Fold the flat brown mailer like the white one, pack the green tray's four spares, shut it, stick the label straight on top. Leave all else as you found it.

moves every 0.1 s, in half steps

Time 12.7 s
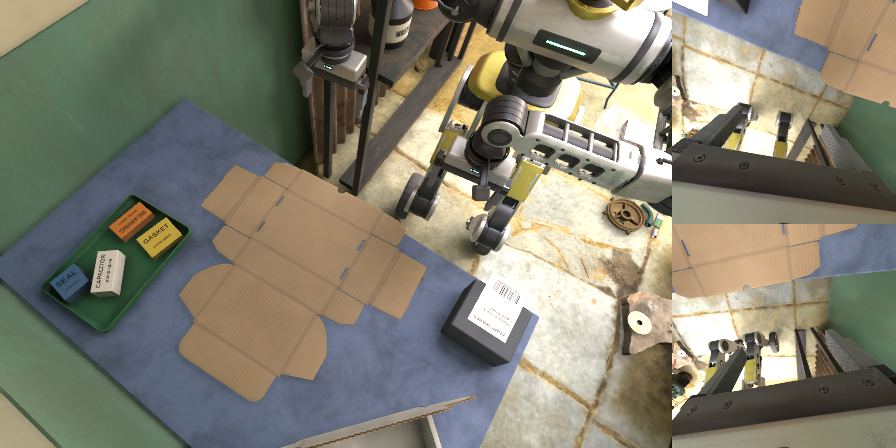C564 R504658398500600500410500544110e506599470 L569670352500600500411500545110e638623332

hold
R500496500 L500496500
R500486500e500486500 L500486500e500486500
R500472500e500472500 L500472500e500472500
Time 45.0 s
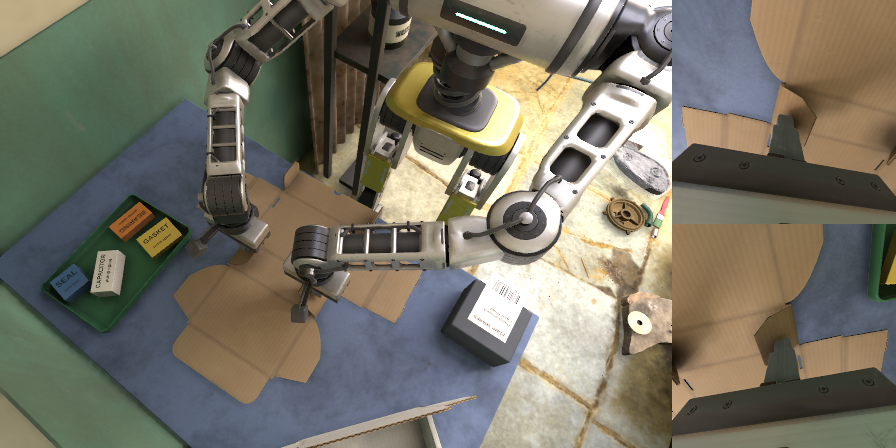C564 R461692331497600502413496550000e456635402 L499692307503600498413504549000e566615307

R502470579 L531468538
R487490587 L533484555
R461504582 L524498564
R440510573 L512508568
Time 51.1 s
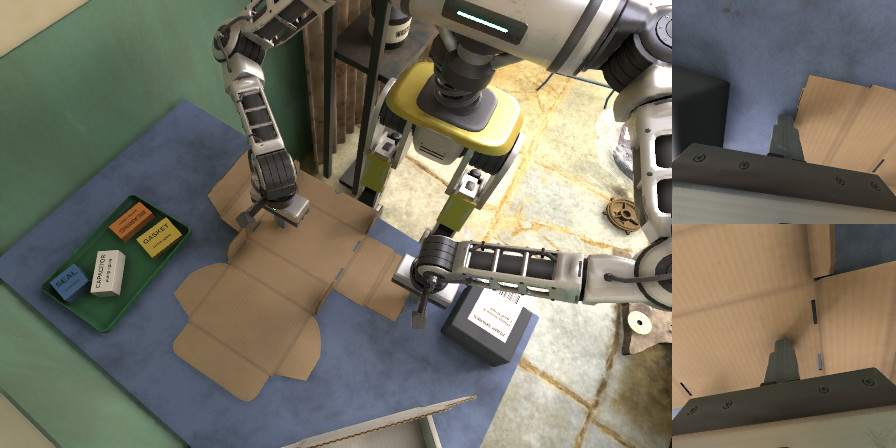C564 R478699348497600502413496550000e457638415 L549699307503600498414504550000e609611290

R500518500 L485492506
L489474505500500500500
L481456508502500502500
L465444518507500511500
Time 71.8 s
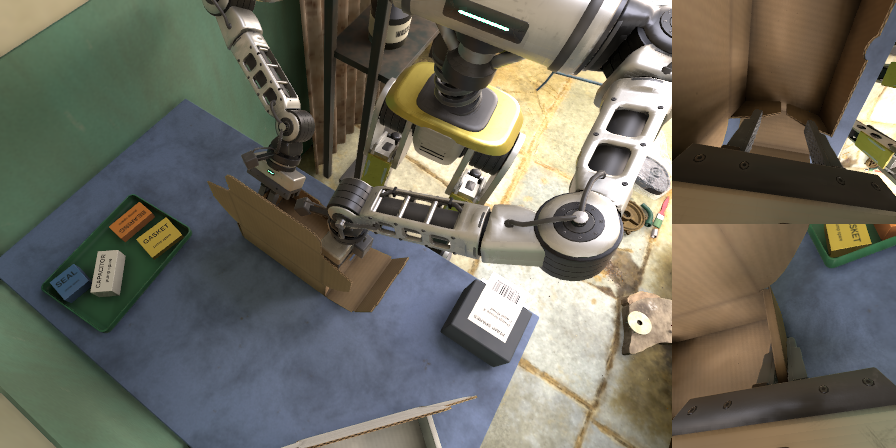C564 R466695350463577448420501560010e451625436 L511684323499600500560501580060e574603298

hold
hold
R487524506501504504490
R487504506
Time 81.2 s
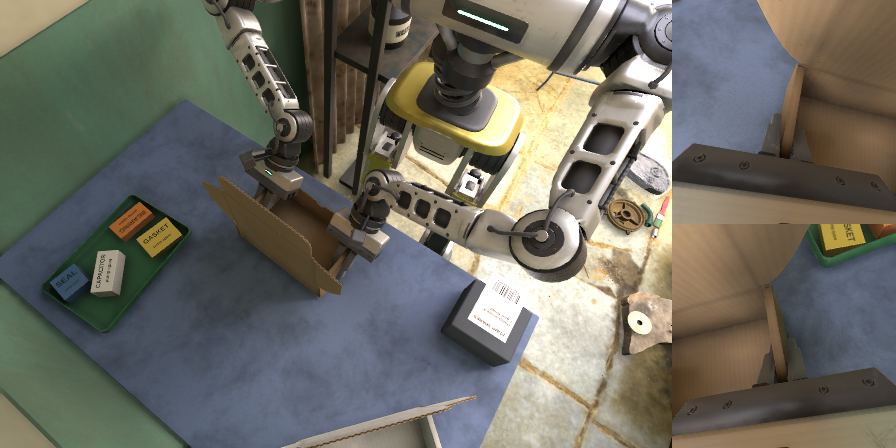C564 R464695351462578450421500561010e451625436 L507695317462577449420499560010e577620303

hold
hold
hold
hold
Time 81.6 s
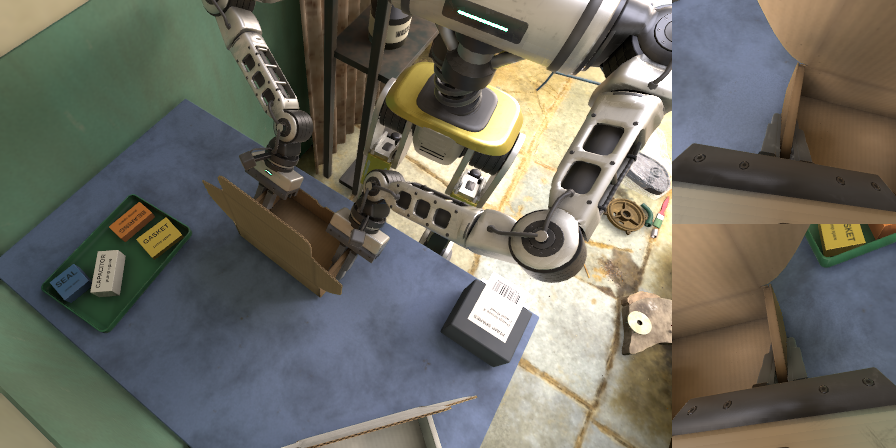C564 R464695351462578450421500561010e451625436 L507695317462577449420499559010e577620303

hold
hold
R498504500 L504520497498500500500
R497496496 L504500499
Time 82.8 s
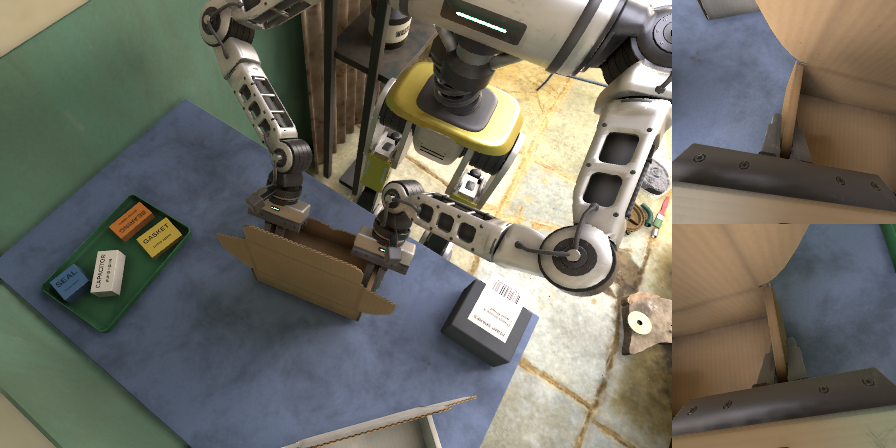C564 R474694325478577440406500534010e452632419 L525694306477576440406500535010e588620298

R535500416498474502500 L553500466500472498500e529502492
R537502416498474500500 L552502468500474498500e529500492
R539500416500474500500 L550502468500474498500e531500492
R541500416500474500500 L550502470500472498500e529502494
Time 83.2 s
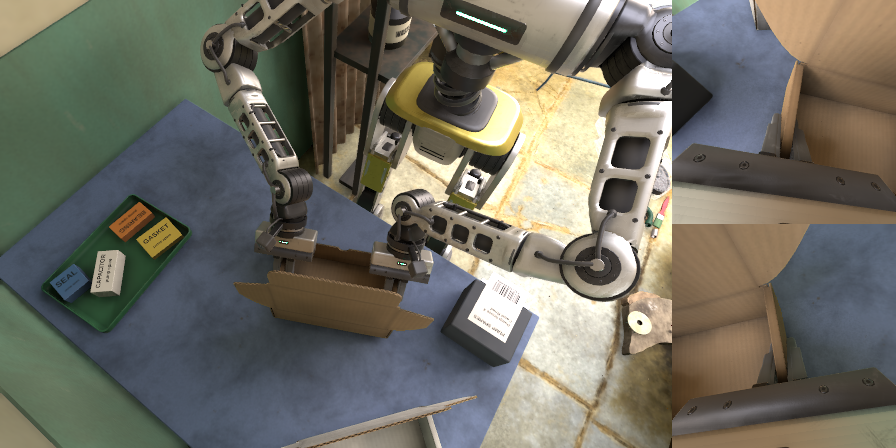C564 R482694307491577437401500514010e455634404 L536694299490576436401500515010e594621296

R541500414500474500500 L548500470500472500500e529500494
R543500417498476500500 L546500468500474500500e529498494
R543500417498476502500 L544500469500474498500
R545500419500476500500 L542500471500474498500
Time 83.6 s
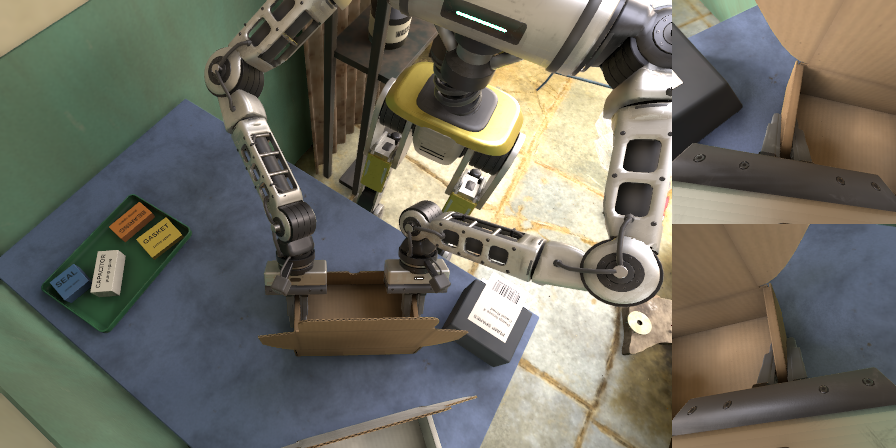C564 R491694289504577436400500494010e460633387 L546694292504576435400500494010e600621295

R537498434500480500500 L533500476500478500500
R526498453500486500500 L524500485500484500500
R513500475 L513500494
R503502492498500502519 L504500499500498498519
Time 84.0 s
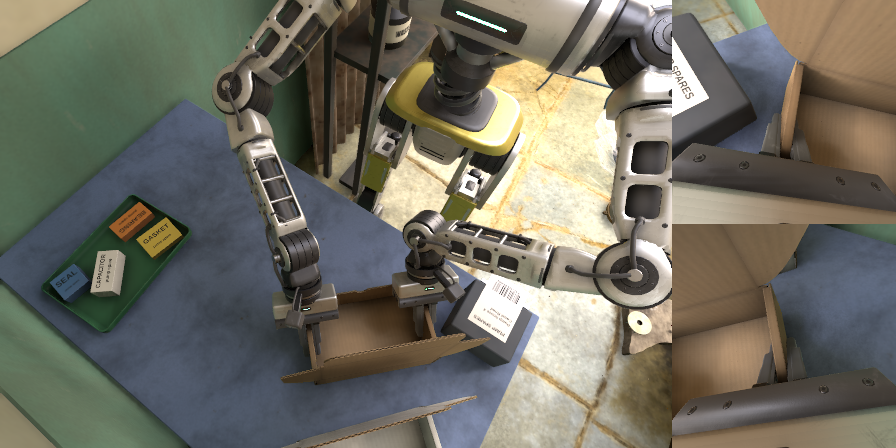C564 R497694278512577437402500481010e465630377 L551694288512576437402500482010e604621294

R498502500
R498500502500502500500 L500500500
hold
R500502500500500500500
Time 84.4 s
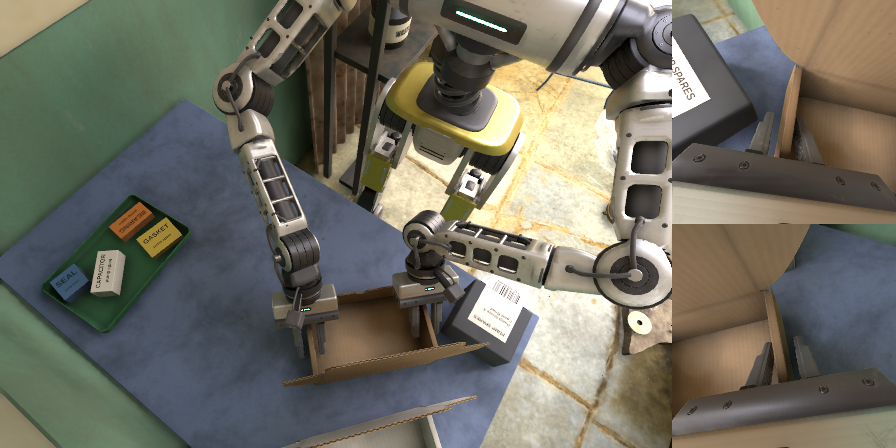C564 R497694278511577437402500482029e465631377 L552694288512576437402501482029e604621294

R500502500 L500500500
hold
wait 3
R500500502 L502500500
hold
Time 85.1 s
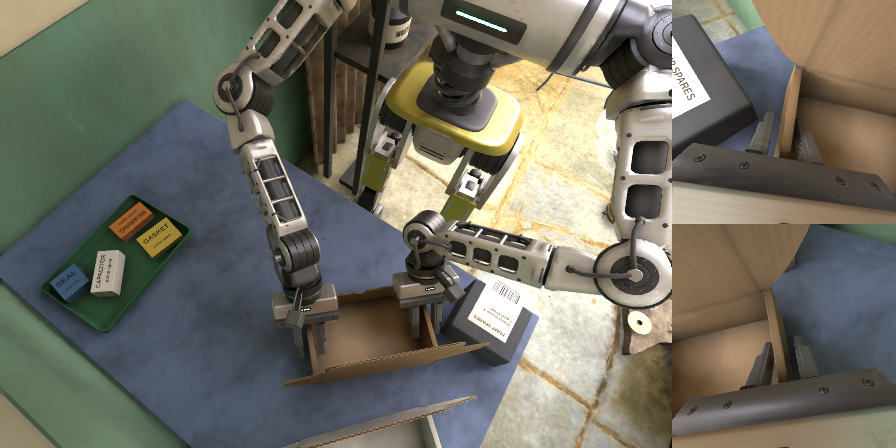C564 R497694278511577437402500482029e465631377 L552694288512576437402501482029e604621294

hold
hold
R497466506516500502500 L497466506516498504500e518474486
R497430510531498506500 L497432512531498508500e535452478
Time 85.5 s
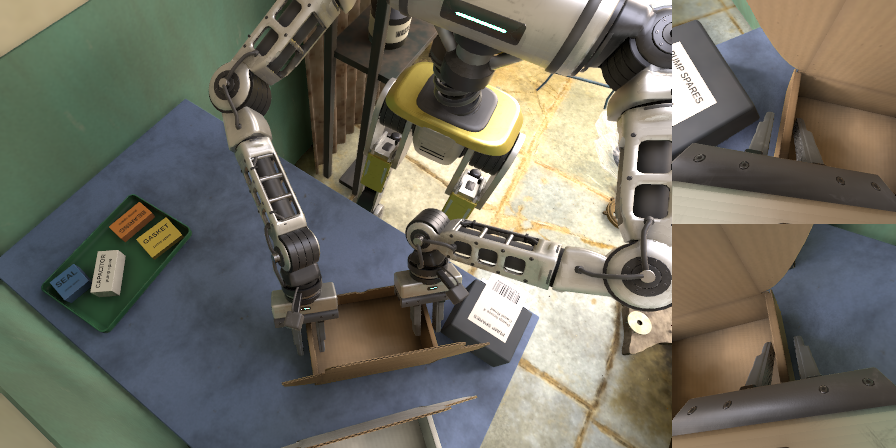C564 R497689279510581443402500482029e464629376 L551689289511581443402500481029e605619293

R497412510535496506500 L494416515537498509500e541446479
R498422512535498506500 L494424515535498506500e536454484
R499450508522498505500 L495452509522500505500
hold
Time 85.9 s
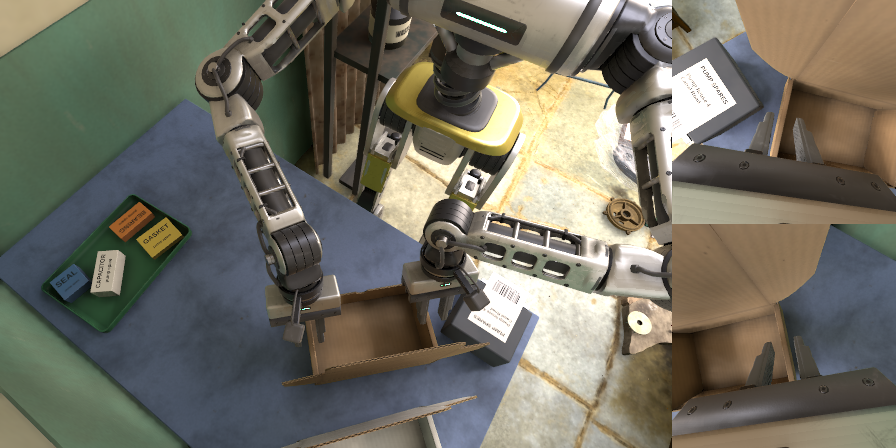C564 R496676281508591460402500480029e463617369 L551676292507591460402500481029e613610290

R500500500502500500500 L500500500
hold
hold
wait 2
R498500500
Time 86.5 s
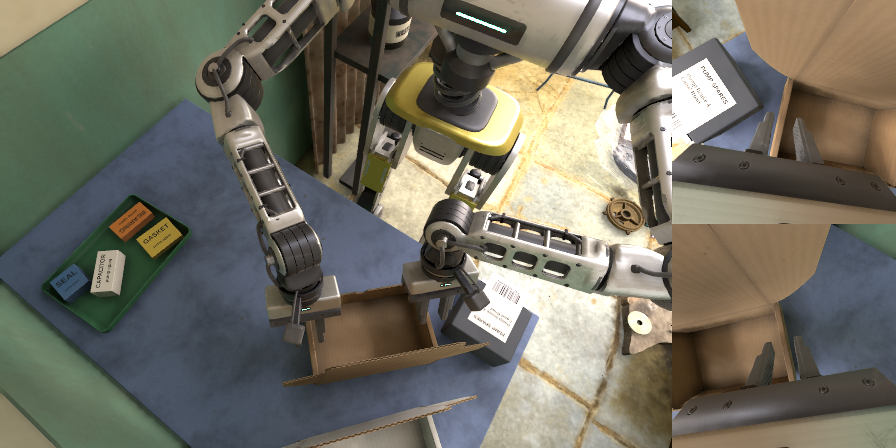C564 R496676281508591460402500481029e463617368 L551676291507591460402500481029e613610290

R496500501 L498500500 B500500501
R496500503500502500500 L498500502 B501500503
R498500504 L498500502 B501500505
R495500505 L496500503500502500500 B501500507
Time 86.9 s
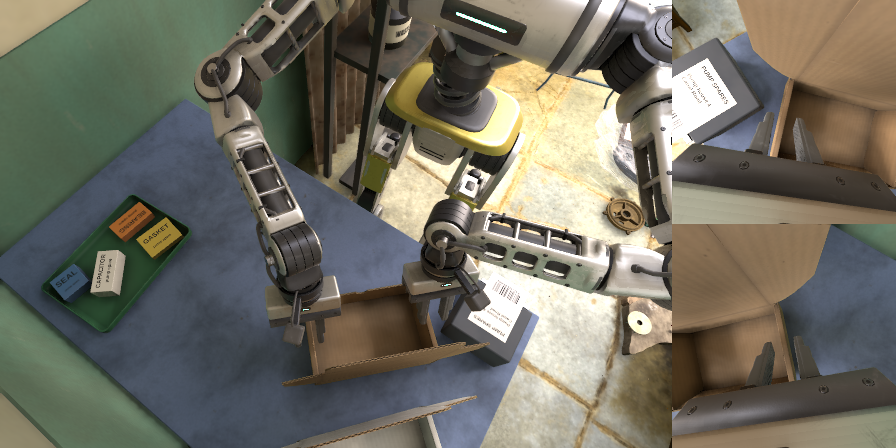C564 R496676280508591460402500481029e463617368 L551676291508591460402500480029e613610290

R493500507500502500500 L494500503 B501500509
R491500509 L491500505500502500500 B501500510
R489502511500504500500 L489500505500504500500 B502500512
R486502514500504500500 L487500506500504500500 B502500513
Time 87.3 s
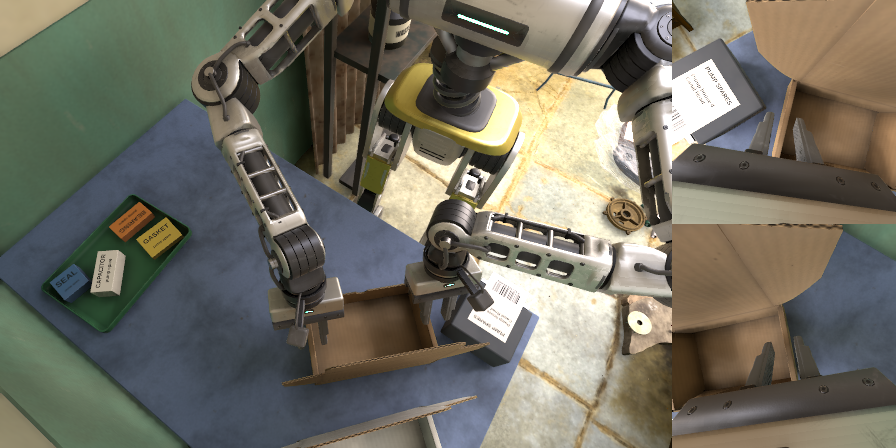C564 R498676280508591460402500479029e462617366 L552676291508591460402500479029e615610291

R484500516500504500500 L483500506500504500500 B502500515
R480500518500506500500 L481500506500506500500 B502500516
R477500519500506500500 L481500508500506500500 B503500518
R475500519500506500500 L479502507500506500500 B503500519
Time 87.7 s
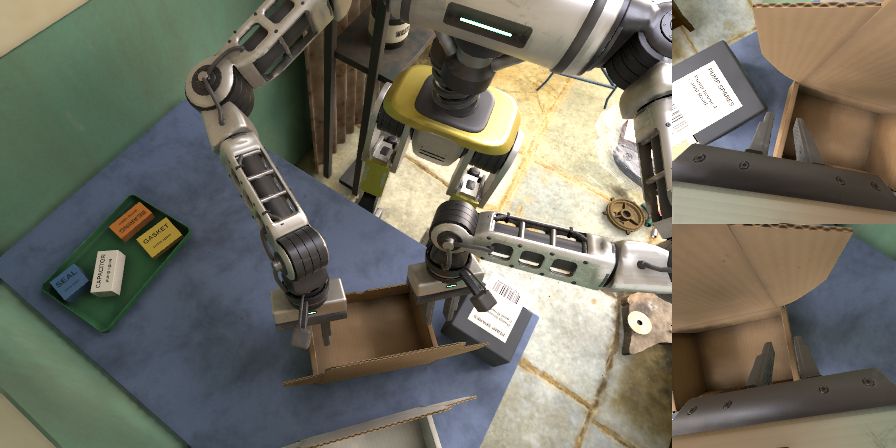C564 R499676279508591460402500479029e460617364 L553676291508591460402500479029e616611292

R473500521500508500500 L477500509500508500500 B503500520
R473500525500508500500 L474500511500508500500 B503500520
R470500527500508500500e477492525 L472500511500508500500 B503500521
R466500526502508500500 L470500510500508500500 B503500522
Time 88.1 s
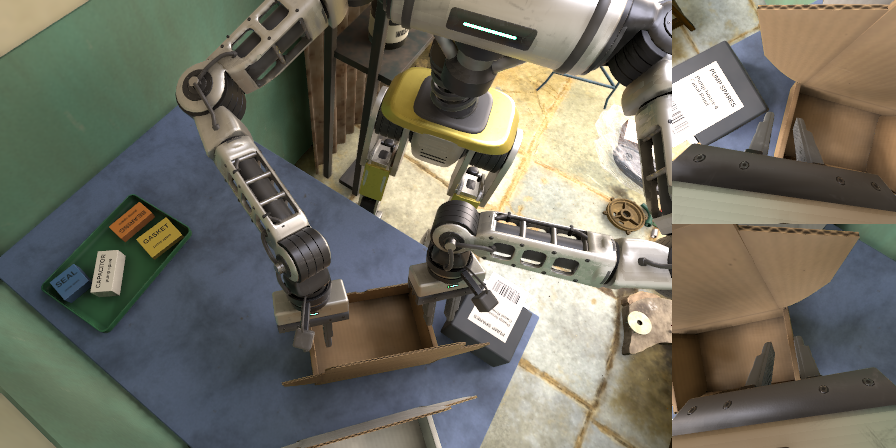C564 R500676279509591460402500478029e457617361 L554676291509591460402500478029e617611294

R466500526502508500500 L470500510500508500500 B503500523
R468500526500508500500 L470500510500508500500e474498499 B503500524
R466500528500510500500 L470500510500510500500e472496498 B503500524
R464500530500510500500 L468500512500510500500e474498499 B504500524
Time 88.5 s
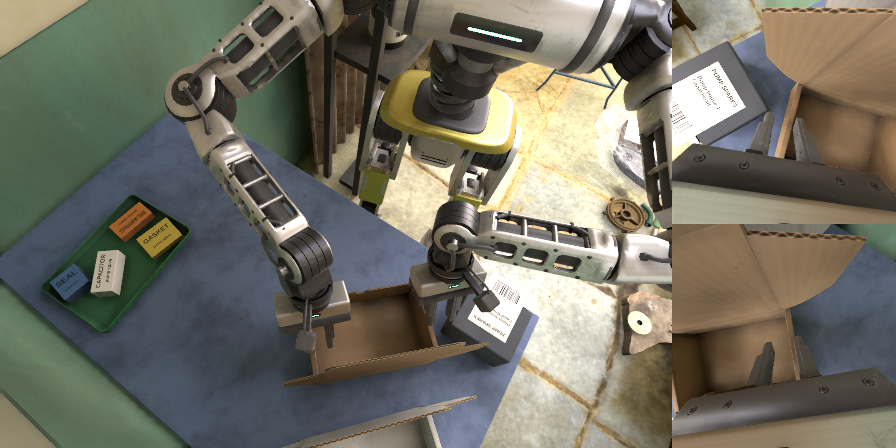C564 R500676278509591460403500478029e454616358 L554676291509591460403500477029e618611296

R462502529500510500500 L466500512500510500500 B504500525
R462502529500508500500 L466500510500510500500 B503500525
R464500530500510500500 L466500512500510500500 B503500524
R462498529500510500500 L466500514500510500500 B504501524
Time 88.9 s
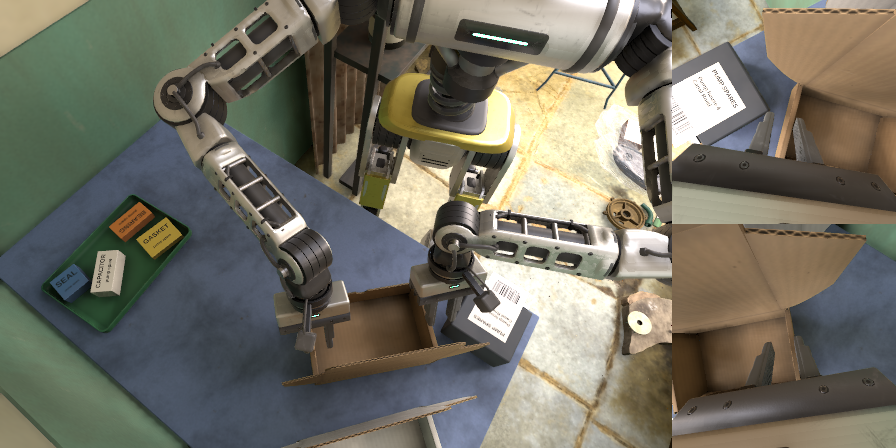C564 R500676279509591460403500477029e450615356 L554676291509591460403500477029e619612299

R462500529500510500500 L466500512500510500500 B504501524
R462502529500510500500 L466500510502510500500 B503500524
R462500529500510500500 L466500512500510500500 B503500523
R462500529500508500500 L464500512500508500500 B503500522
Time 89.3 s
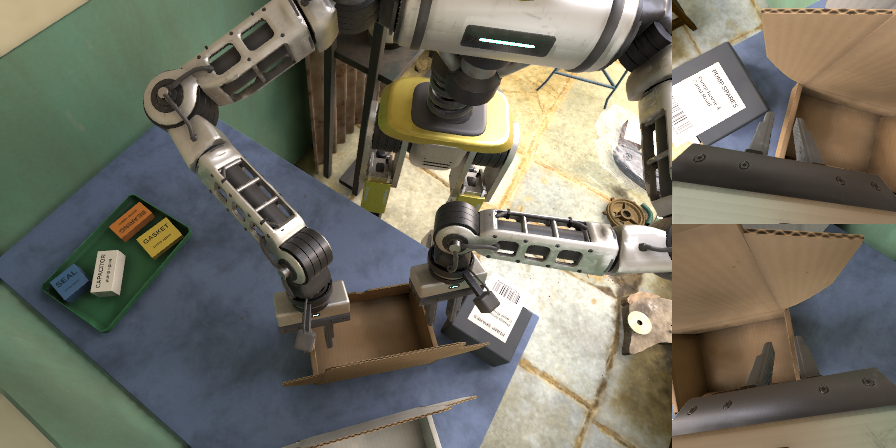C564 R500676279509591460403500478029e448613353 L554676291509591460403500478029e619613301

R464500528500508500500 L466500510500508502500e474494499 B503500521
R466500526500510500500 L468500510500510502500e476496499 B503500520
R466500526500510500500 L470500510500510500500e476500501 B503500520
R469500524502508500500 L473500509500508500500 B503500519
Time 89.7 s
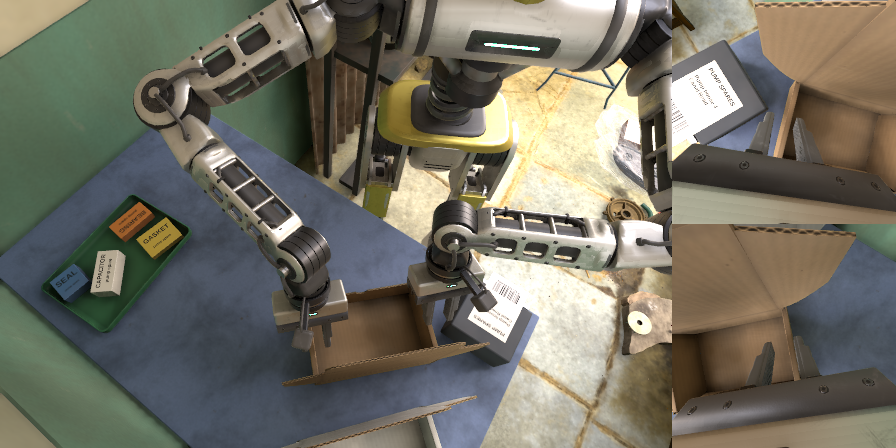C564 R499676279509591460402500478029e446611352 L553676291509591460402500478029e619612303

R471500523502508500500 L475500507500508500500 B502500517
R471500523500508500500 L475500507500508500500 B502500515
R473500523500506500500 L475500509500506500500 B502500514
R475502519500506500500 L477500507500506500500 B502500513
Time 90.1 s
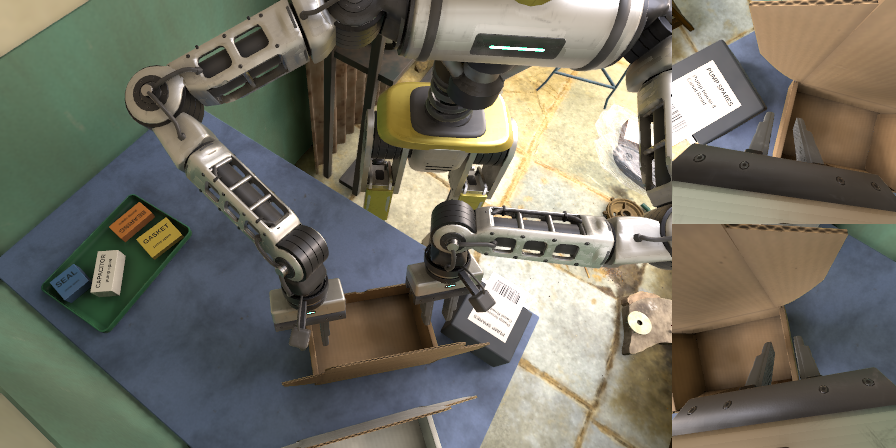C564 R498676279508591460402500479029e444609351 L553676291509591460402500479029e618613305

R478502515500506500500 L481500506500506500500 B502500511
R480500514500504500500 L483500506500506500500 B501500510
R482500514500504500500 L483500506500504500500 B501500508
R484500512500504500500 L485500504500504500500 B501500506
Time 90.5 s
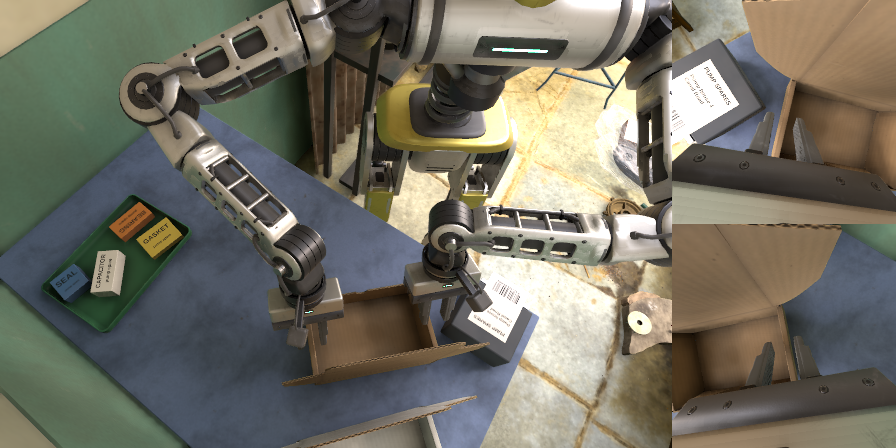C564 R497676280508591460402500480029e443607351 L551676291508591460402500480029e618613307

R487500510500504500500 L490500503 B501500504
R491500507 L492500501500502500500 B500500503
R493500505500502500500 L494500501500502500500
R496500503 L494500501
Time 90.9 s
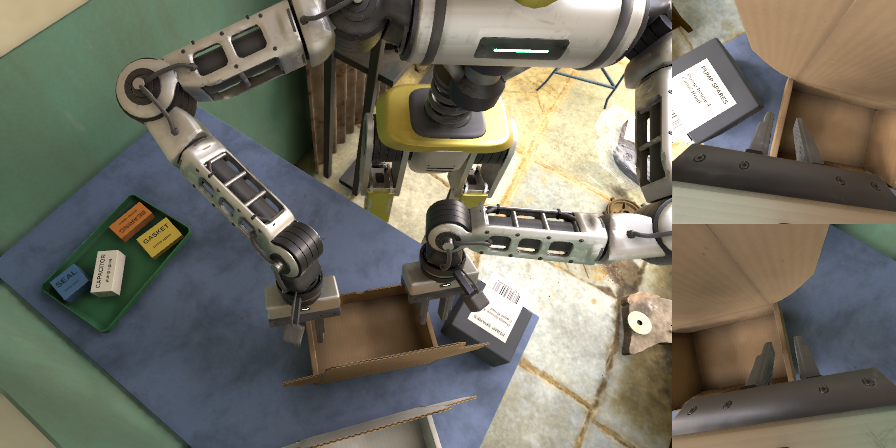C564 R496676281508591460402500481029e442606352 L551676291508591460402500480029e617613307

R496500503 L496500501500502500500
R496500501 L496500501
hold
R498500500500502500500
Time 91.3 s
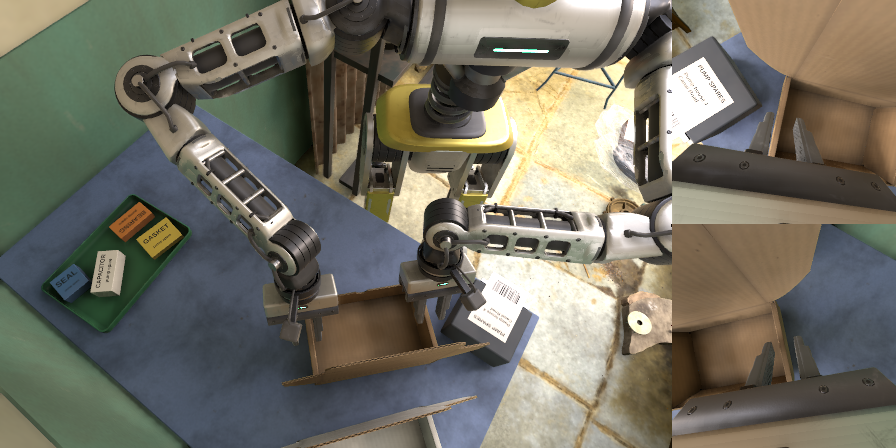C564 R495676281508591460402500481029e442606352 L550676292508591460402500481029e616613307

R500500500
hold
hold
R463504520504510499500 L530490488508484513500
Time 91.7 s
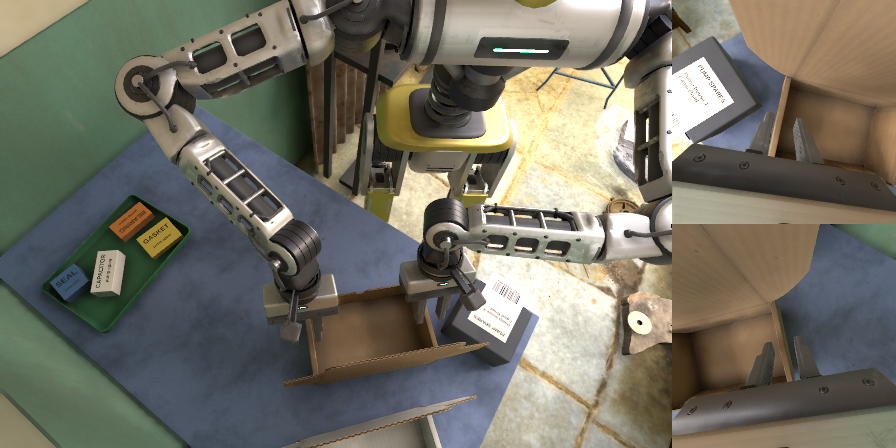C564 R495676281507591460402500482029e442606352 L550676292508591460402500481029e616613307

R426506541508522497539 L558480475517468526484
R409506553513528496500 L572474469522460533500
R404508554513528496500 L574474469522460533500
R400510554512528498500 L575474467522458533500e604496523
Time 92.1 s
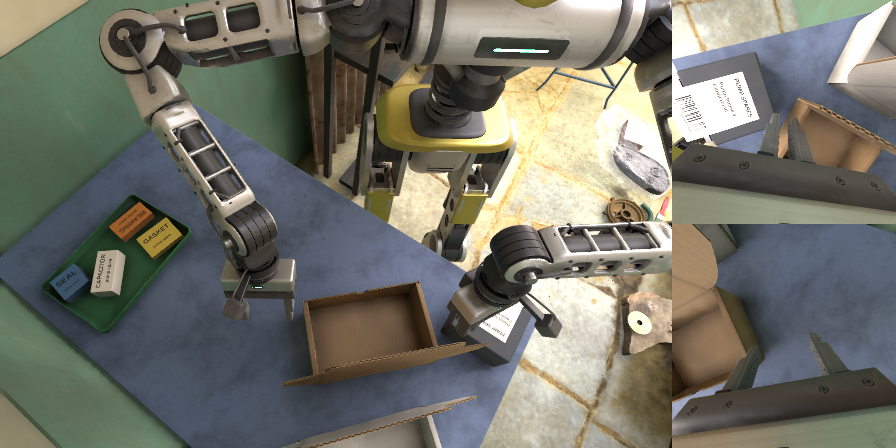C564 R475678293502594467400504503068e437598365 L566670285494597476414483451013e638614309

R400508556512528498500 L573474467522458533500
R402508556513528496500 L565474466522458533500
R404508556513528496500 L552478468522460533500
R404510556515528496500 L532484470522460533500
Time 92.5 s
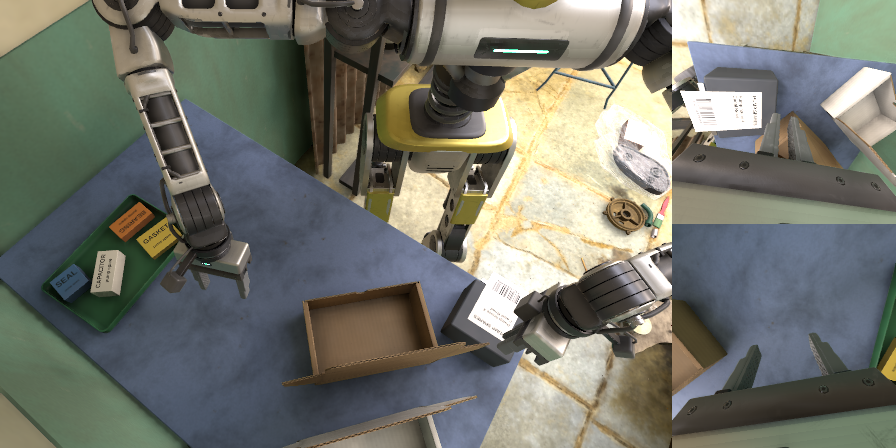C564 R456679304500597475403505522068e436589376 L577665279477596487436475428013e656614316

R404510558515530496500 L511492475522458533500
R404508560512530498500 L496496481524458531500
R405508563514530498500 L488498486522460531500
R407510563515532496500 L481500488522460533500
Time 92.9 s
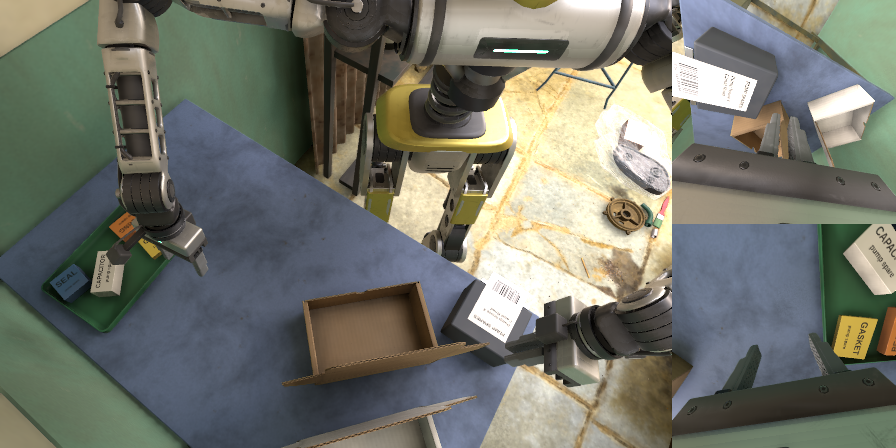C564 R433681318498599487411504546068e436583383 L577664274455589493472478407013e660618320

R409510563515534496500 L475504487522458533500
R409510563515534496500 L471504486522458533500
R416510562515530496500 L467504488522460533500e500524516
R435508548510524497500e499510506 L465504490520462531500
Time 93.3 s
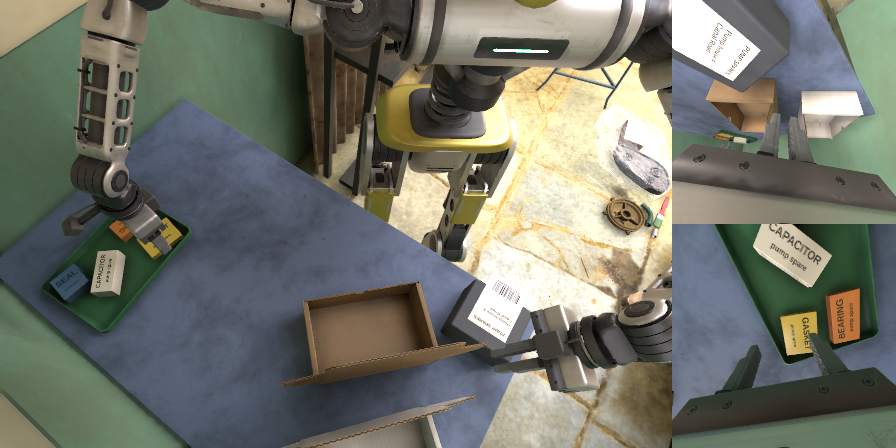C564 R414683332499600498425501566068e437582384 L571665271437577490506492400013e660624324

R458504531508516499500e500508502 L467504490517466528500
R480502516504508499500e500504500 L481502494510478517500
hold
L500500500
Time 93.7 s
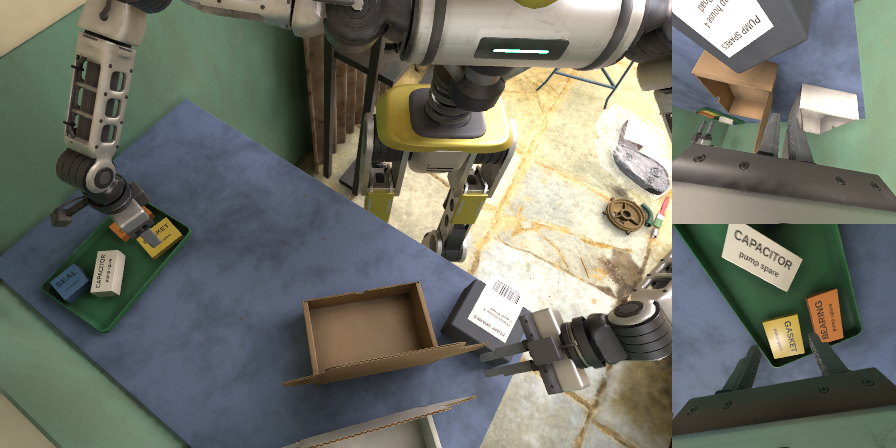C564 R411684335500600500429501570068e437583384 L567665270431571486519500402013e659628326

hold
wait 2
R498516498
R499534496
R499550496500498500500
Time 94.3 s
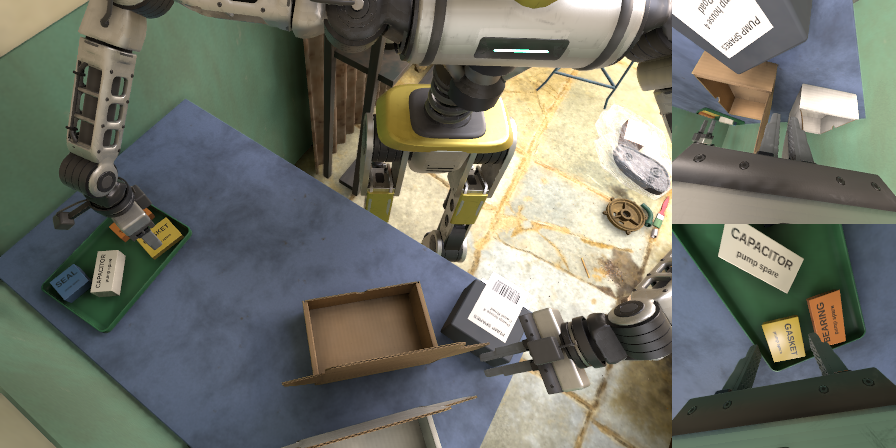C564 R410687334500600500429500570068e436585382 L567665270431571486519500402013e659628326

R498552498500498502497
R500546500
R500536500500500500500
R500520500500500500497
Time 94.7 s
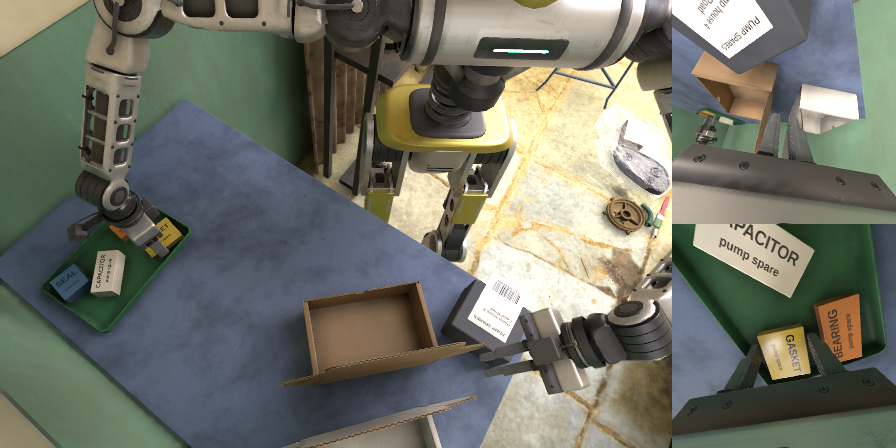C564 R410697334500600500428500569065e436590377 L567665270431571486519500402013e659628326

hold
R500500500500500500497
hold
hold
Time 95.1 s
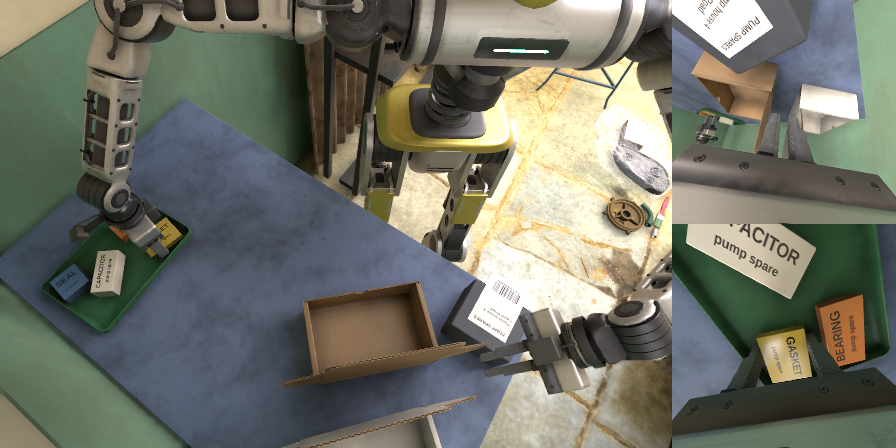C564 R410698334500600500428500569059e436591377 L567665270431571486519500402013e659628326

hold
R500498500500500500497
R500498500500500500496
R500498498
R500492498
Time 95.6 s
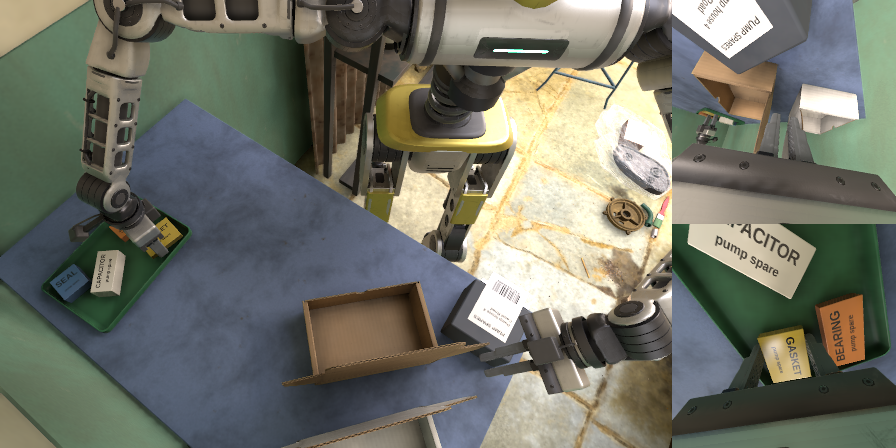C564 R410698334500600500428500569056e436591377 L567665270431571486519500402013e659628326

R500466500
R504440499
R527428491500506500500
R555434483500510500500
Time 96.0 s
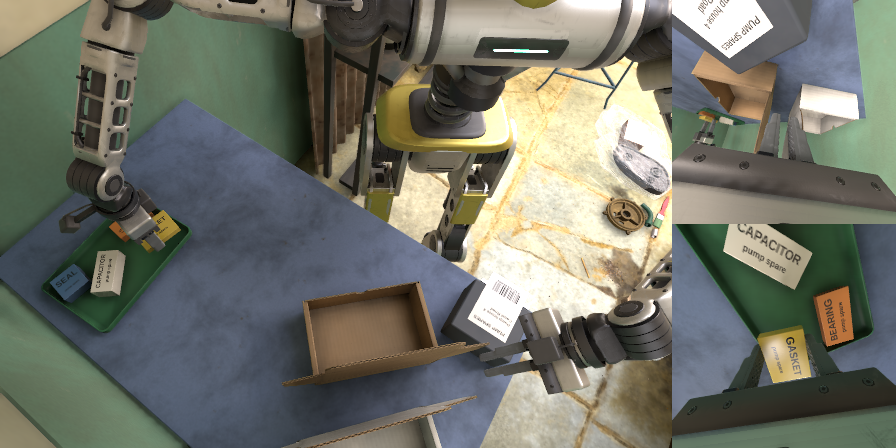C564 R414685333500600500430500571056e436585382 L567665270431571486519500402013e659628326

R578456474500516500500
R593480467500518500500
R601492464500520500500
R601494466500520498500
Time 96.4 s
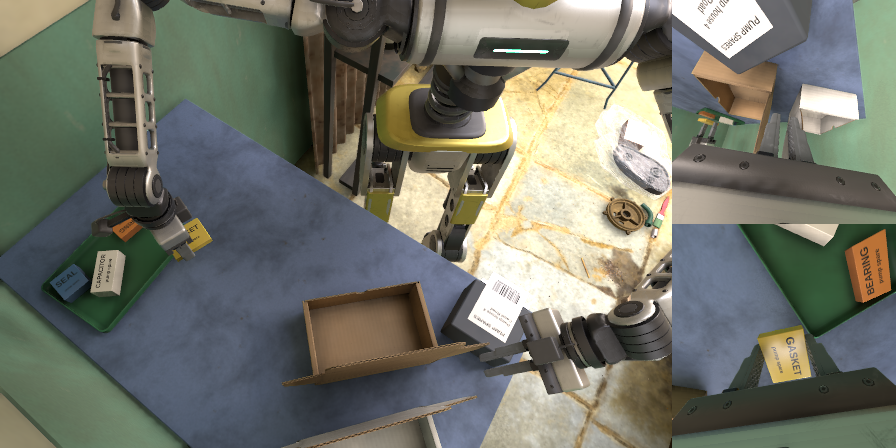C564 R434680326499600500440500580056e437582384 L567665270431571486519500402013e659628326

R601492466500520498500
R599492466500520500500
R601494464500520500500
R601494464500520498500
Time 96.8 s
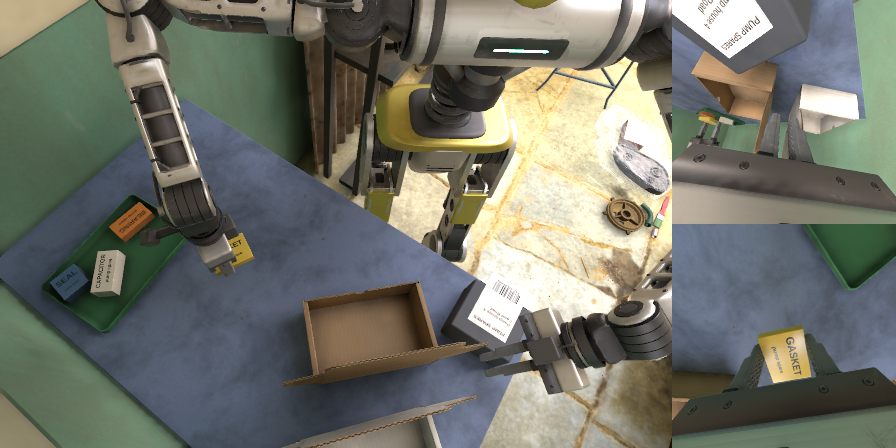C564 R456679318499600500452500588056e436587378 L567665270431571486519500402013e659628326

R599494466500520498500
R599496466500520500500
R601496464500516500500
R601496464500512498500e517550428
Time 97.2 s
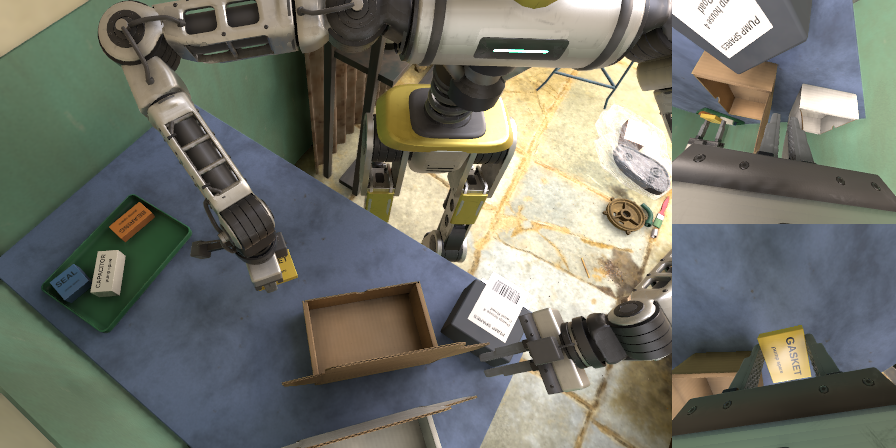C564 R475678312499600500462500593056e437597367 L567665270431571486519500402013e659628326

R599498464500510498500
R599498464498510500500
R599500466500512500500
R601500464500512500500
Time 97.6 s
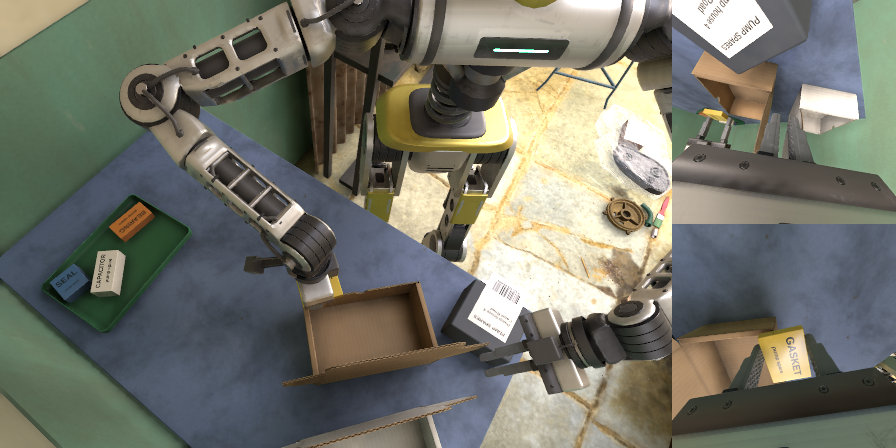C564 R496678304500600500470500595056e443608350 L567665270431571486519500402013e659628326

R601500464500510500500
R599498464500510500500e560536421
R595498466500510500500
R587500469498508500500
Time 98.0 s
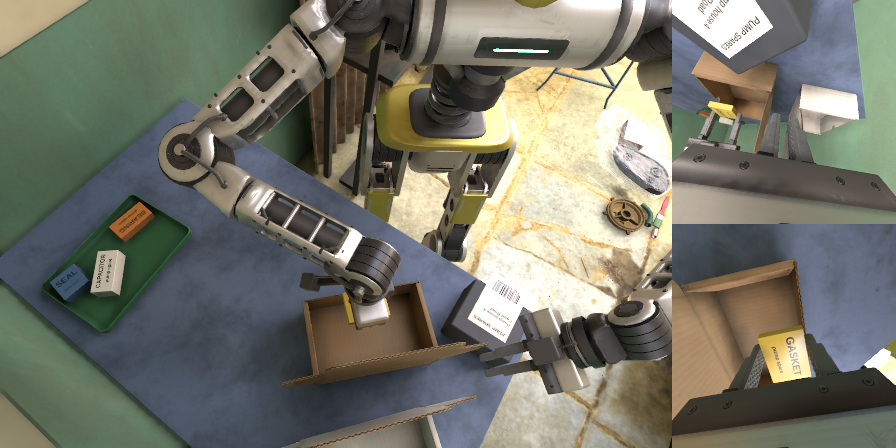C564 R520677295499600500478499598056e456617333 L567665270431571486519500402013e659628326

R563500478498506498500
R540500487500504498500
R519500494500502500500
hold
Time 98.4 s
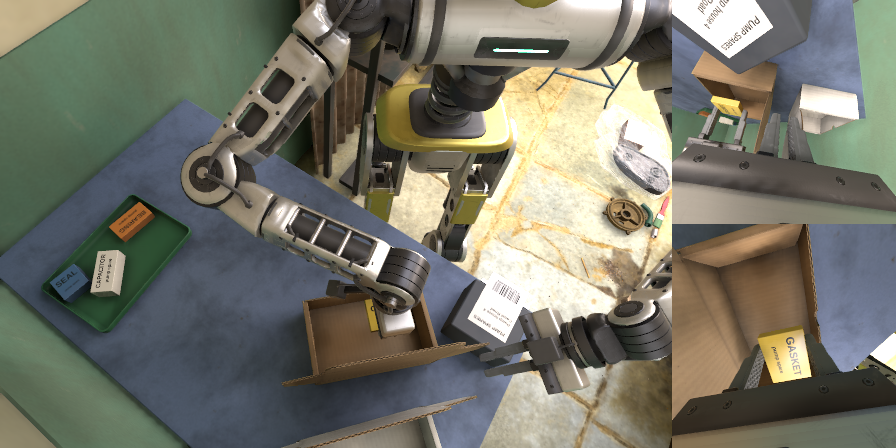C564 R528677293500600500481500598056e464620327 L567665270431571486519500402013e659628326

hold
hold
R500526500
R502554500
